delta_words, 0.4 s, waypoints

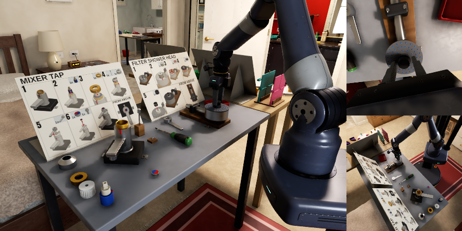R 204 363 999, -1 100 0, 58 1 81, 43. Base. Camera 1271, 0 40 92, 100 -1 0

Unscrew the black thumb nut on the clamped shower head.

R right 0 close 22 B500500500
